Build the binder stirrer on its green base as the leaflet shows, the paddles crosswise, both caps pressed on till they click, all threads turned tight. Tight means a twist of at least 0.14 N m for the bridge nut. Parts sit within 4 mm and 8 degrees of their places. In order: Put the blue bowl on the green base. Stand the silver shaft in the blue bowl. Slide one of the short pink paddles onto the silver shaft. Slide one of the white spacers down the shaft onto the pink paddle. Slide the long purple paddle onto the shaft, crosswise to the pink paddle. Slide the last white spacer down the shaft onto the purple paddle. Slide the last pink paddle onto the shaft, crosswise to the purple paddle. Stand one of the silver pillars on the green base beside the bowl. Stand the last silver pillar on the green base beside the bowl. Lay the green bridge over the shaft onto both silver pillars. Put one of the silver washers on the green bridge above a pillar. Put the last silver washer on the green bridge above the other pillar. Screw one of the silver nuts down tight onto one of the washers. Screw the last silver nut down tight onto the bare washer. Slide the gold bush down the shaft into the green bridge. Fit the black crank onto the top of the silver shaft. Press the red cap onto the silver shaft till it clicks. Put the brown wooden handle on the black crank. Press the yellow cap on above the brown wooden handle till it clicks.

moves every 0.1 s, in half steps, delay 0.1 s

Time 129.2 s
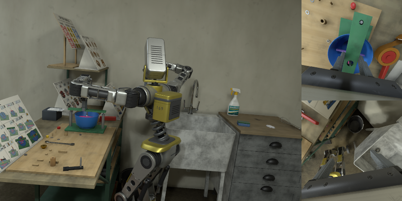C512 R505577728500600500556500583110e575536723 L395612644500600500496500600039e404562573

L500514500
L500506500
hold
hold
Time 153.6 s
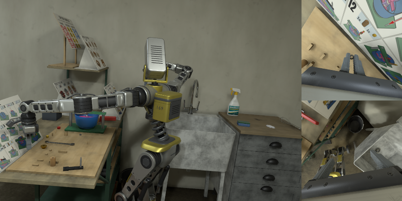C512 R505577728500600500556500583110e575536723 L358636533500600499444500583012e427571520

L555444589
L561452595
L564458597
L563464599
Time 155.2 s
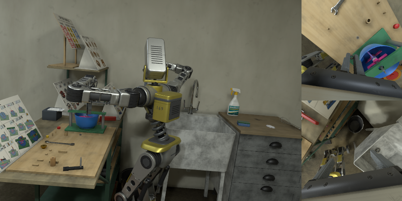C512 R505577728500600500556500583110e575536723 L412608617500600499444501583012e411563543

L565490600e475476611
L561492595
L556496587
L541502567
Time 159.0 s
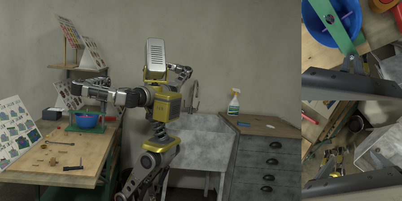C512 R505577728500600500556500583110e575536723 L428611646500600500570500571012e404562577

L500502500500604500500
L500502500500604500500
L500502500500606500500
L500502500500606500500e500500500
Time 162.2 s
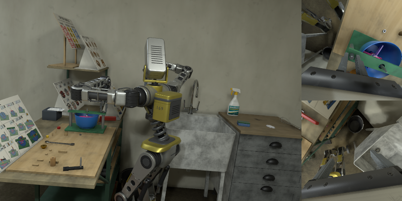C512 R505577728500600500556500583110e575536723 L428612645500600499404500471022e404568579

L500500500500392500500
L500500500500392500500
L500502500500392500500
L500500500500392500500e502490501
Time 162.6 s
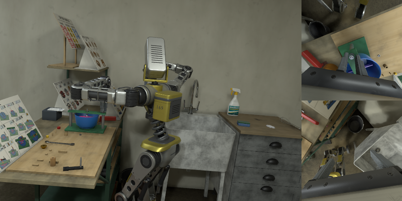C512 R505577728500600500556500583110e575536723 L428612645500600500455500411022e404567578

L500500500500392500500
L500498500500392500500
L500498500500392500500
L500500500500392500500
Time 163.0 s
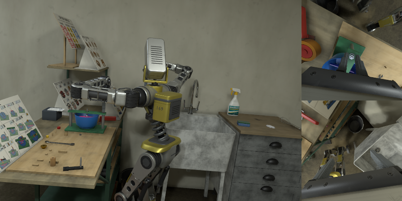C512 R505577728500600500556500583110e575536723 L428611645500600500533500406022e404566578

L500500500500392500500
L500500500500392500500
L500500500500392500500
L500500500500392500500e501486498
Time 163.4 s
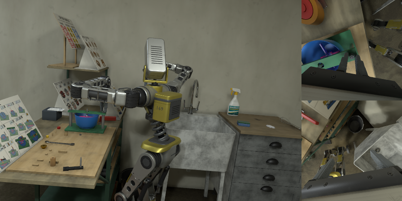C512 R505577728500600500556500583110e575536723 L428612645500600500591500458022e404565578

L500500500500392500500
L500500500500392500500
L500500500500392500500
L500500500500392500500
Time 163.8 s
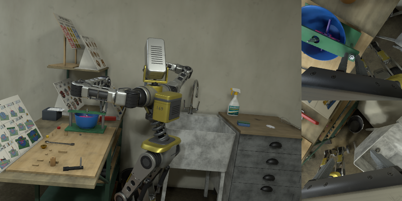C512 R505577728500600500556500583110e575536723 L428612645500600500593500536022e404563577

L500500500500392500500
L500500500500392500500
L500500500500390500500
L500500500500390500500
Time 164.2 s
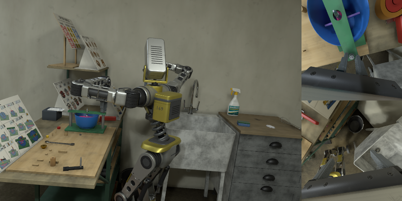C512 R505577728500600500556500583110e575536723 L428611646500600501538499592022e404562577

L500500500500392500500e502486501
L500500500500400500500
L500500500500436500500
hold
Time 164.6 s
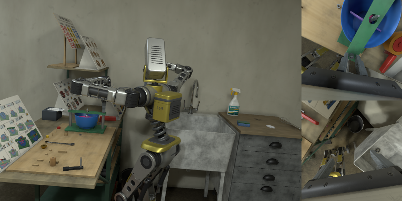C512 R505577728500600500556500583110e575536723 L428612646499600500465499594022e405560577

hold
L500500500500500500478
hold
hold
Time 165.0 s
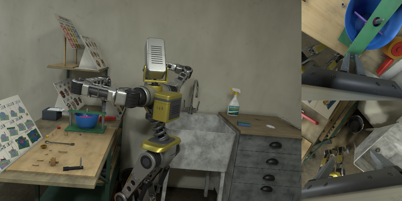C512 R505577728500600500556500583110e575536723 L428612645500600500461500592012e405560577

hold
L500500500500508500500
L500500500500546500500
L500500500500586500500
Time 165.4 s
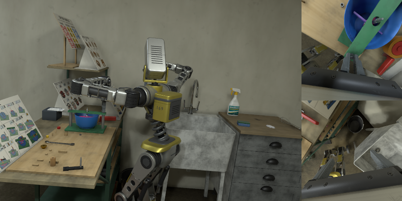C512 R505577728500600500556500583110e575536723 L428612645500600500467500594012e405560577

L500500500500604500500
L500500500500608500500
L500500500500608500500
L500500500500608500500
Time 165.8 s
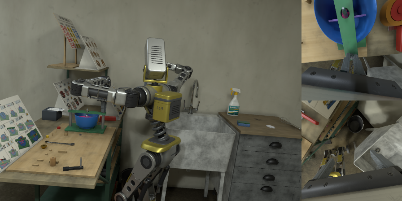C512 R505577728500600500556500583110e575536723 L428612646500600500542500591012e404562577

L500500500500608500500e500502500
L500500500500608500500
L500500500500608500500
L500500500500610500500
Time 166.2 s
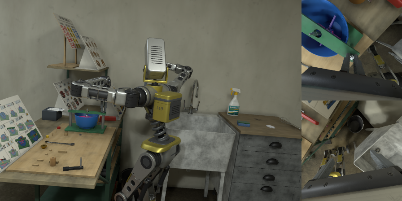C512 R505577728500600500556500583110e575536723 L428612646500600500594500533012e404563578

L500500500500610500500
L500500500500608500500
L500500500500608500500
L500500500500608500500e501500503
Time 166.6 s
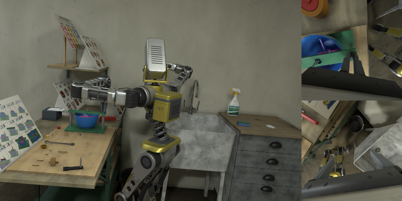C512 R505577728500600500556500583110e575536723 L428612646500600500589500455012e404565578

L500500500500608500500
L500500500500608500500
L500500500500608500500
L500500500500610500500
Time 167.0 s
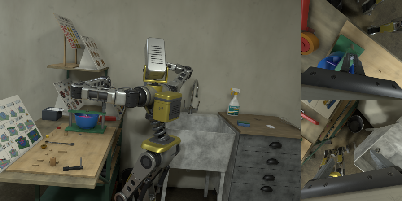C512 R505577728500600500556500583110e575536723 L428612646500600500529500404012e404566578

L500500500500610500500
L500500500500608500500
L499500502500608500500e500496500
L499500502500608500500
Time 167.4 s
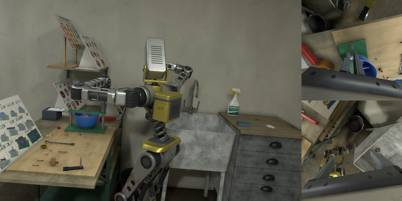C512 R505577728500600500556500583110e575536723 L428612645500600500451500413012e404568578

L499500502500608500500
L499500502500608500500
L499500502500608500500
L499500502500602500500
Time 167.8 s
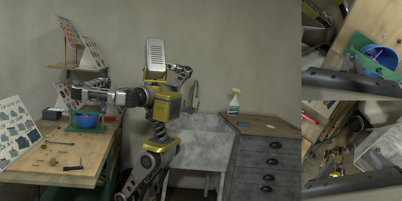C512 R505577728500600500556500583110e575536723 L428612645500600500403500475012e404568578

L499500502500564500500
L499500502500524500500
hold
hold
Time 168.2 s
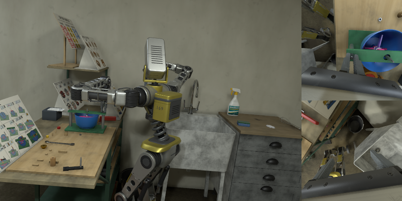C512 R505577728500600500556500583110e575536723 L428612645500600499401500514012e404569579

L499500502500498500510
hold
hold
hold
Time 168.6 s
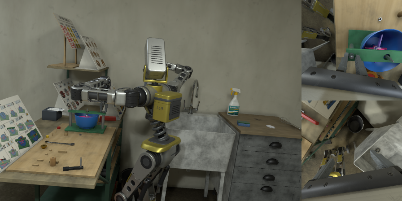C512 R505577728500600500556500583110e575536723 L428612646500600500401500514022e404569579

L501500498500492500500
L501500498500456500500
L500500500500416500500
L500500500500396500500
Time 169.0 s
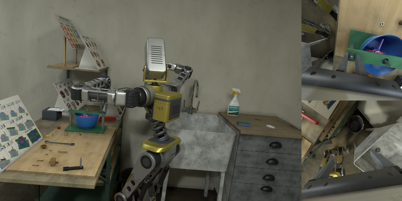C512 R505577728500600500556500583110e575536723 L428612645500600499400500492022e404569579

L500500500500392500500e499492497
L500500500500390500500
L500500500500392500500
L500502500500392500500
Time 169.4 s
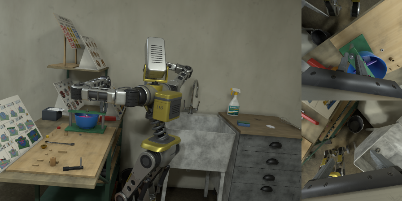C512 R505577728500600500556500583110e575536723 L428612646500600500437500422022e404567578

L500500500500392500500
L500500500500392500500e501488498
L500500500500392500500
L500498500500390500500
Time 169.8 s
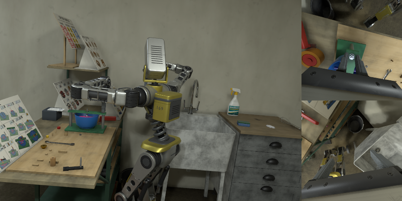C512 R505577728500600500556500583110e575536723 L428612646500600500512500401022e404566578

L500498500500392500500
L500500500500392500500
L500500500500392500500
L500500500500392500500
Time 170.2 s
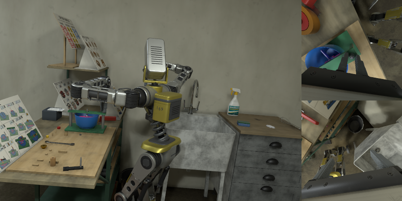C512 R505577728500600500556500583110e575536723 L428612646501600500580499440022e404565578

L500500500500392500500
L500500500500392500500
L500500500500392500500
L500500500500392500500e502486501
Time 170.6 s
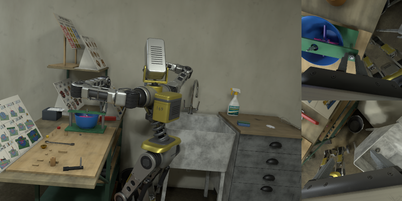C512 R505577728500600500556500583110e575536723 L428612646501600500599499516022e404565578

L500500500499392502500
L500500500500392500500
L500502500500392500500
L500500500500392500500
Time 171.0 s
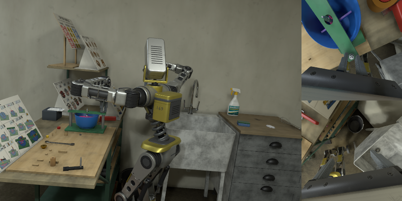C512 R505577728500600500556500583110e575536723 L428612646500600501557499582022e404562577

L500500500500392500500
L500500500500392500500
L500500500500398500500
L500498500500436500500
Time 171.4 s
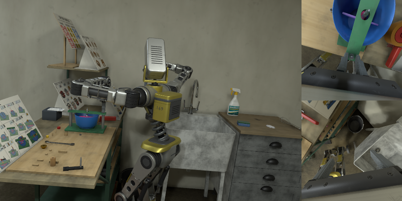C512 R505577728500600500556500583110e575536723 L428612646500600500481500598022e404562577

L500500500500476500500
L500500500
L500500500500500500478
hold
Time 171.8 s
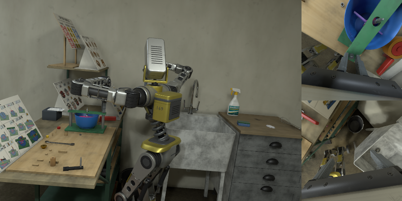C512 R505577728500600500556500583110e575536723 L428612646499600500462499592022e404561577

hold
hold
L500500500500508500500
L500500500500546500500
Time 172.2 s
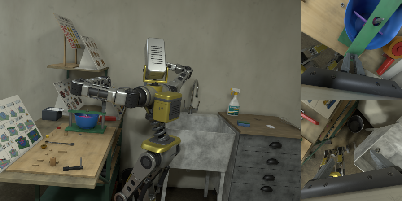C512 R505577728500600500556500583110e575536723 L428612645500600500463500593012e404561577

L500500500500586500500e500500500
L500500500500604500500
L500500500500606500500
L500500500500608500500
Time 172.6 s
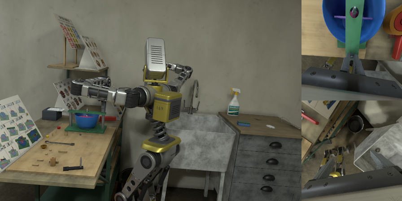C512 R505577728500600500556500583110e575536723 L428612646500600500523500597012e404561577

L500500500500608500500
L500500500500608500500
L500500500500608500500
L500500500500608500500e501500503
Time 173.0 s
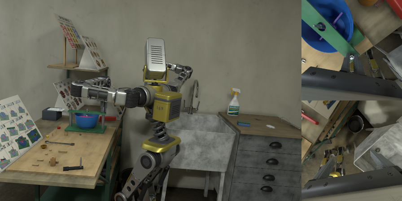C512 R505577728500600500556500583110e575536723 L428612646500600500586500551012e404564577

L500500500500608500500
L500500500500608500500
L500500500500608500500
L500500500500608500500
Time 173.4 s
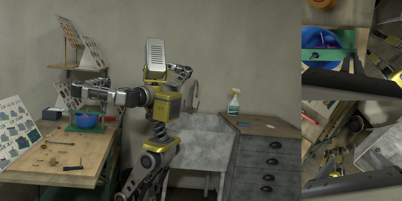C512 R505577728500600500556500583110e575536723 L428612646500600500596500473012e404564578

L500500500500608500500
L500500500500608500500
L500500500500608500500
L500500500500608500500e500500500
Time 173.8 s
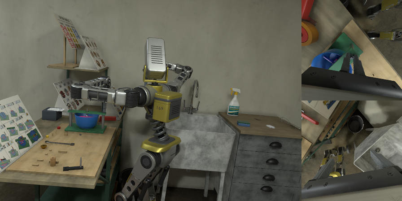C512 R505577728500600500556500583110e575536723 L428612646500600500548500412012e404566578

L500500500500608500500
L500500500500608500500
L500500500500610500500
L500500500500610500500
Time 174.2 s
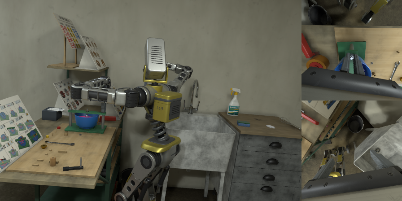C512 R505577728500600500556500583110e575536723 L428612645500600500470500405012e404567578

L500500500500608500500
L499500502500608500500
L499500502500608500500e500498500
L499500502500608500500
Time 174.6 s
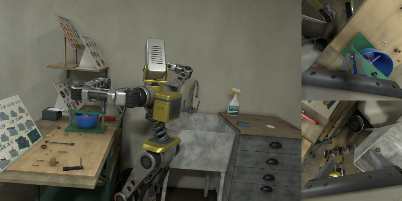C512 R505577728500600500556500583110e575536723 L428612645500600500410500456012e404568579

L499500502500600500500
L499500502500564500500
hold
hold
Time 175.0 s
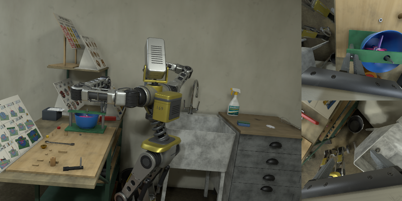C512 R505577728500600500556500583110e575536723 L428612645500600500401500513012e404569579

hold
L499500502500500500510
hold
L500500500
hold
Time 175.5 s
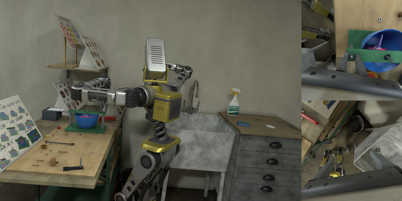C512 R505577728500600500556500583110e575536723 L428612646500600500401500514022e404569579

L500500500500474500500
L500500500500432500500
L500500500500402500500
L500500500500394500500
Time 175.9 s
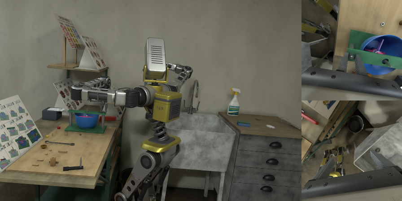C512 R505577728500600500556500583110e575536723 L428612646500600500400500491022e404569579

L500500500500392500500e499492497
L500500500500392500500
L500500500500392500500
L500502500500392500500
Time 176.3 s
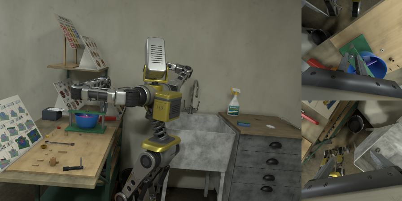C512 R505577728500600500556500583110e575536723 L428612646500600500437500422022e404567578

L500500500500392500500
L500500500500392500500e501488498
L500500500500392500500
L500498500500390500500
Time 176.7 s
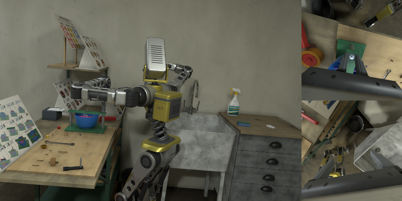C512 R505577728500600500556500583110e575536723 L428612646500600500512500401022e404566578

L500498500500390500500
L500500500500392500500
L500500500500392500500
L500500500500392500500
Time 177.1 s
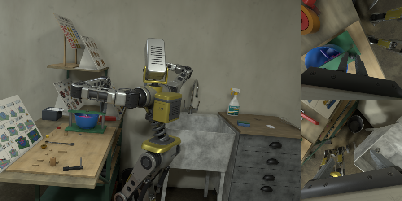C512 R505577728500600500556500583110e575536723 L428612646500600500580499441022e404565578

L500502500500392500500
L500500500500392500500
L500500500500392500500
L500500500500392500500
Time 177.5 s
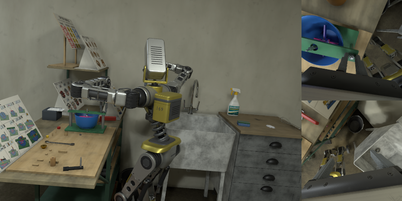C512 R505577728500600500556500583110e575536723 L428612646501600500599499517022e404564578

L500500500500392500500
L500500500499392502500e500486500
L500500500499392502500
L500500500500392500500
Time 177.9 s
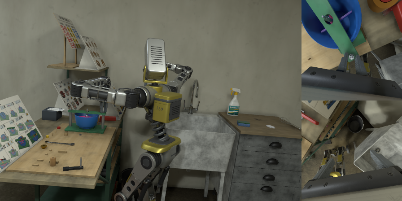C512 R505577728500600500556500583110e575536723 L428612646500600500556500583022e404563577

L500502500500392500500
L500500500500392500500
L500500500500416500500
L500500500500458500500
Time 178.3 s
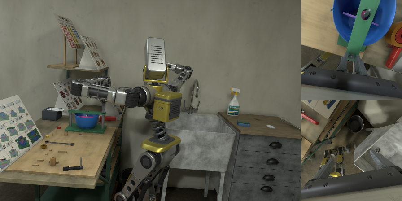C512 R505577728500600500556500583110e575536723 L428612646500600500480500598022e404562578

hold
hold
L500498500500500500478
hold
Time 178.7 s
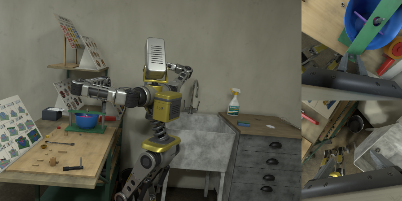C512 R505577728500600500556500583110e575536723 L428612646500600500462500592022e404561578

hold
hold
L500500500500526500500
L500500500500568500500
